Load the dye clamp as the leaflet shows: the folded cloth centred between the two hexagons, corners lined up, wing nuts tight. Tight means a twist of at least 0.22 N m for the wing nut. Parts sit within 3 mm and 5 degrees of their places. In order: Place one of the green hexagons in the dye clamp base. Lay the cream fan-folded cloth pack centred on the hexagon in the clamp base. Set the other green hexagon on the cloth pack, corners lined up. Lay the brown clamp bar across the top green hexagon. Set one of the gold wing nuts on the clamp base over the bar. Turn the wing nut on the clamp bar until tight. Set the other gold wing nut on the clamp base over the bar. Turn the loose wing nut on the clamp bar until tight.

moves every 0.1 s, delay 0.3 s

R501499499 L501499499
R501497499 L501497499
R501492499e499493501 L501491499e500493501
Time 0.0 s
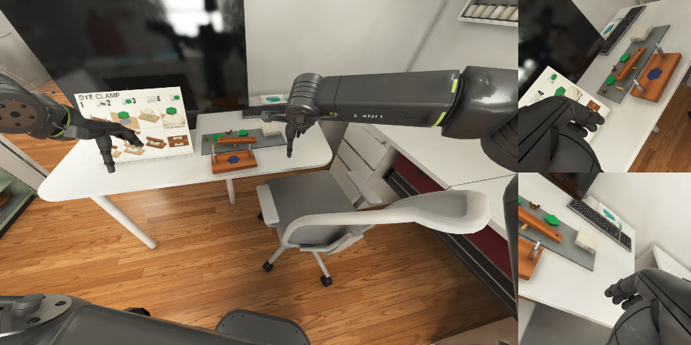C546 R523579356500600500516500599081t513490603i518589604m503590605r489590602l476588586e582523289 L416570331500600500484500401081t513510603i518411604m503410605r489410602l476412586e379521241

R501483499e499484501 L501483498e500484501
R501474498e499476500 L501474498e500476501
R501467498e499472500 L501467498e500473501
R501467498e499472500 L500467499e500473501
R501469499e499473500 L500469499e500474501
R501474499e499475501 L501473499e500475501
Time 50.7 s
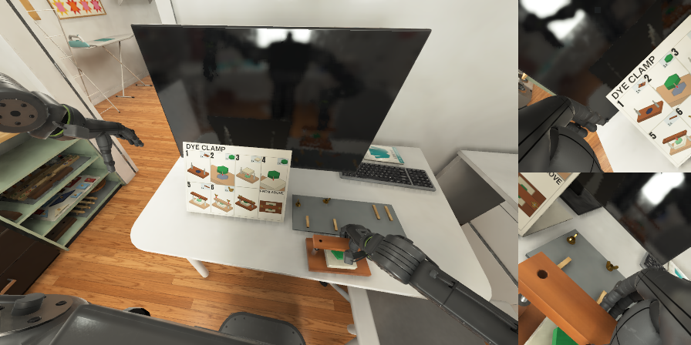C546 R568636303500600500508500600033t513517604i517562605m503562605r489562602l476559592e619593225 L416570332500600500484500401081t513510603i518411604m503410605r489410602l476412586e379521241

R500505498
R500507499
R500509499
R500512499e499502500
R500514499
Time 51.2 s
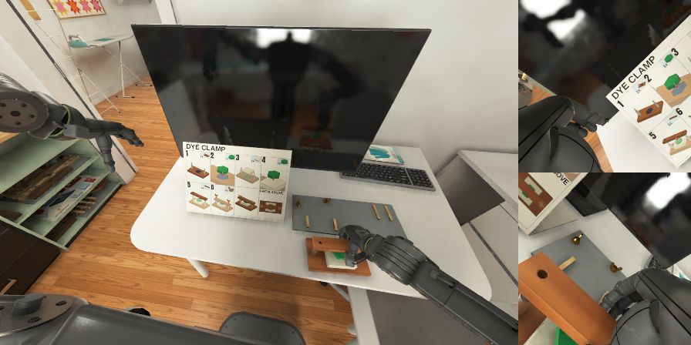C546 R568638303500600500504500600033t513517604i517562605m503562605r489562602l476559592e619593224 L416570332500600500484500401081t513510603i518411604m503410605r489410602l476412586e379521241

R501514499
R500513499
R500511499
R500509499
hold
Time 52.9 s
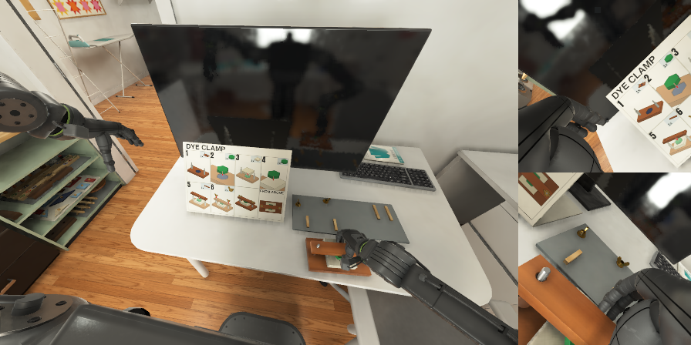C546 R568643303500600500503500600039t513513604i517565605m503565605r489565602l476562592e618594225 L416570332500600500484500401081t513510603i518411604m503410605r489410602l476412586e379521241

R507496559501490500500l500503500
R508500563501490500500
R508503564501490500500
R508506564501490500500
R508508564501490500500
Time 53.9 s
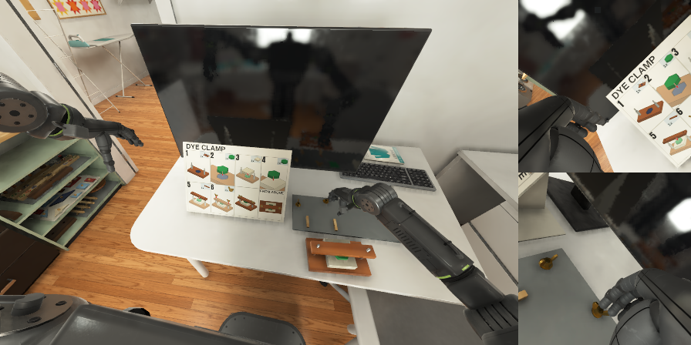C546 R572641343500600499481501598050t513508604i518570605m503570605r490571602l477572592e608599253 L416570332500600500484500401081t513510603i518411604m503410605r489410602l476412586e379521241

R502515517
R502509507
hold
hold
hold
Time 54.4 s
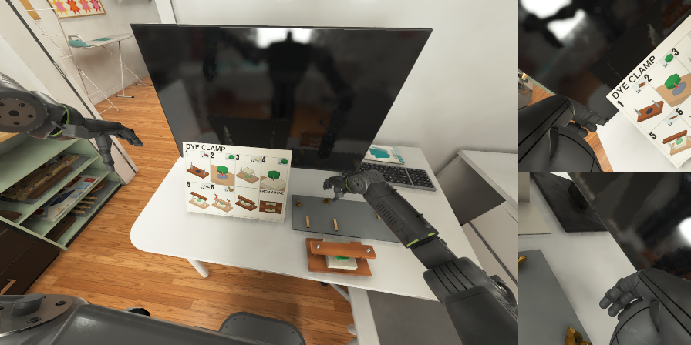C546 R574647361500600499472501596050t513508604i518570605m503570605r490571602l477572592e599598266 L416570331500600500484500401081t513510603i518411604m503410605r489410602l476412586e379521240

hold
R500506500t500503500i500496500m500497500r500497500l500498500
R500513500t500505500i500494500m500495500r500492500l500492500
R500519500t500505500r500495500l500491500
R500522499t500505500i500495500m500495500r500495500l500497500
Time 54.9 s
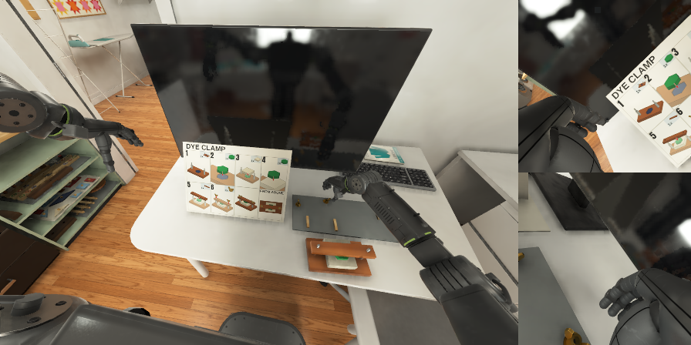C546 R575648361500600500472500596050t513508604i518570605m503570605r490571602l477572592e598599267 L416570331500600500484500401081t513510603i518411604m503410605r489410602l476412586e379521241

R500522499t500504500i500496500m500495500r500496500l500497500
R501521499t500504500i500496500
R500517499t500501500i500500501m500500501
R500513499t500504499i500498500m500499500
Rt500502500i500499500
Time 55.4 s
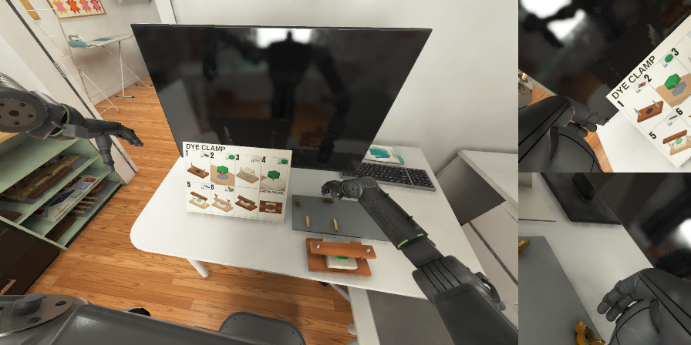C546 R574656362500600500472500596035t513515604i517562605m503563605r490563603l477564592e596601267 L416570331500600500484500401081t513510603i518411604m503410605r489410602l476412586e379521241

Rt500503500i500498500
Rt500507499i500496499m500497499
Rt499500500i501500500m500499500
Ri500501500
Rt500497501
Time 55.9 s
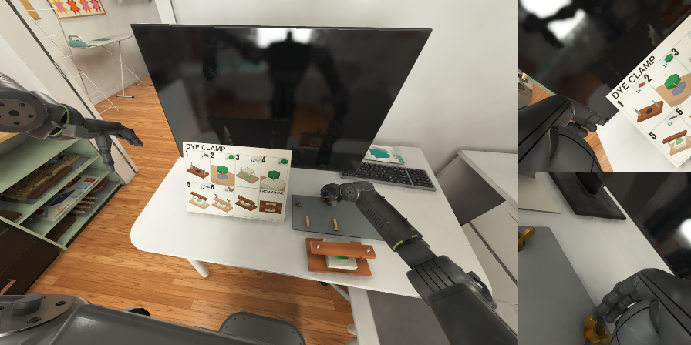C546 R574660362500600500472500596028t513519604i517559605m503561605r490561603l477563592e594602268 L416570331500600500484500401081t513510603i518411604m503410605r489410602l476412586e379521241

Rt500501500i500498500m500498500r500496500l500498500
Rt500508500i500492500m500492500r500491500l500492500
Rt500512500i500489500m500488500r500488500l500489500
Rt500502500i500499500m501500500r500495499l500495500
Rt501507498i500497499m500499499r500495499l500495500
Rt500503500i500496500m500496500
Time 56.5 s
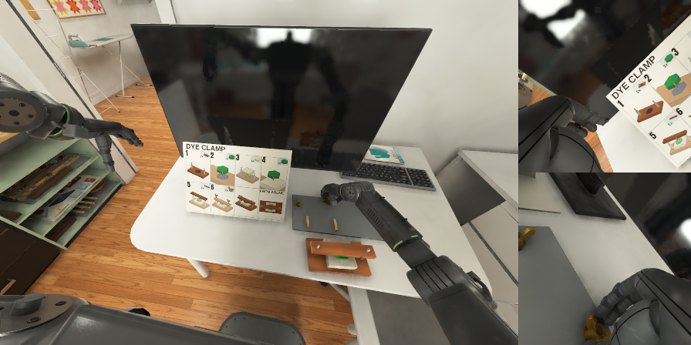C546 R574660362501600500472500596016t512525604i518553605m503553605r490553603l477556592e594602268 L416570331500600500484500401081t513510603i518411604m503410605r489410602l476412586e379521241

Rt500502500i500498500m500498500
Rt500504499i500498500m500499500r500498500l500497500
Rt501509497i500497498m500500499
R501494499m500498499
R501486499t501509497i500495498m500496499r500498500l500498500
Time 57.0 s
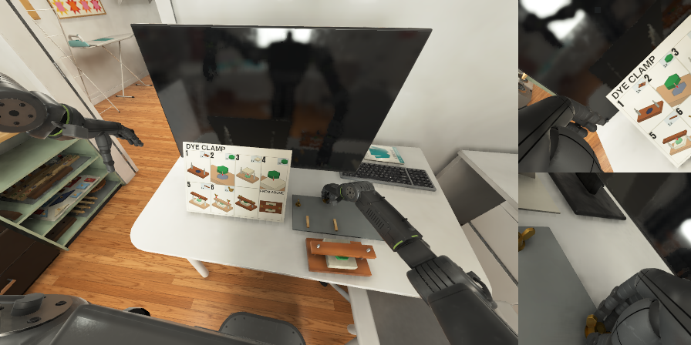C546 R574660362501600500472500596011t513528604i518551605m503552605r490549602l477551592e594602268 L416570331500600500484500401081t513510603i518411604m503410605r489410602l476412586e379521241

R501474498
R501463495501499501500t500507498r500498499
R502453487500495501500i499495499e524484491
R505448477500491501500t499508498
R508451463500485500500
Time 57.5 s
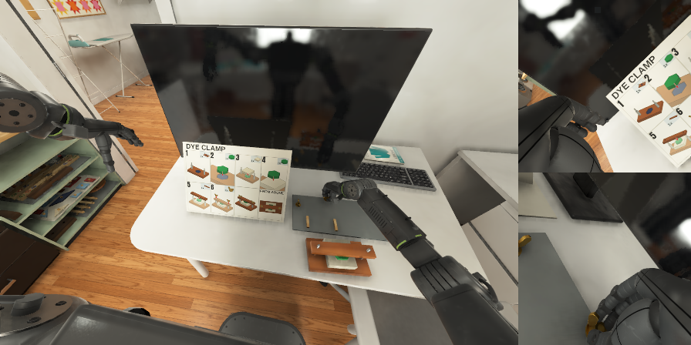C546 R575655362501600500472500596008t514531603i518550604m503551605r490547602l476548592e595601267 L416570331500600500484500401081t513510603i518411604m503410605r489410602l476412586e379521241

R511460450500480500500t500509497i499495499m501496499
R513470440499476500500r500501500l501499500
R514479434499474501500t500509497i500494498m501495498
R514485432499473501500
R514489431499473501500
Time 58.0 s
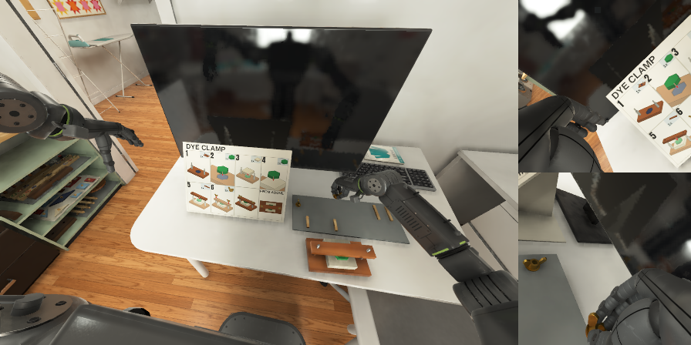C546 R577637350501600501456499590007t513531604i517550605m503551606r490547601l476547592e607595259 L416570331500600500484500401081t513510603i518411604m503410605r489410602l476412586e379521241

R515492430499472501500
R515494430499472501500
R514497432499473500500
R513501437499475500500
R510509450499480501500
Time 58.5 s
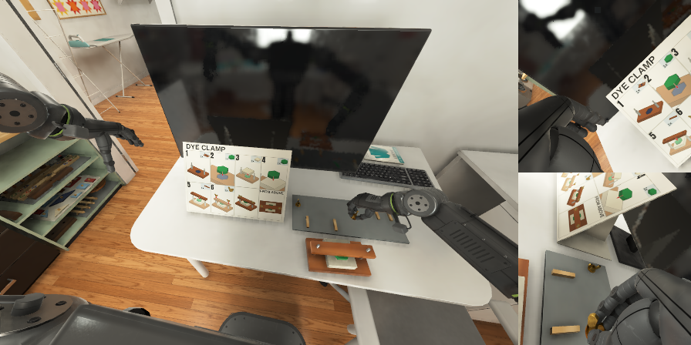C546 R583632323500600501427499569007t513531604i518549605m504551605r490548602l477547592e621586240 L416570332500600500484500401081t513510603i518411604m503410605r489410602l476412586e379521241

R508514464499485501500
R504513479
hold
R501503495
hold
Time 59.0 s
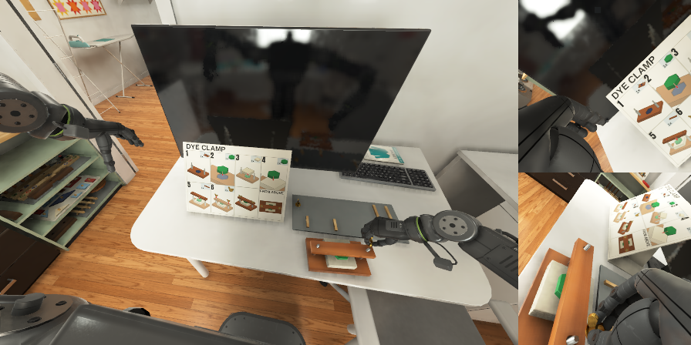C546 R588634303500600501411499545007t513531604i518549605m504551605r490548602l477547592e627574226 L416570332500600500484500401081t513510603i518411604m503410605r489410602l476412586e379521241

hold
hold
R500501499
R500503498499500499500
R500505498
R500506498
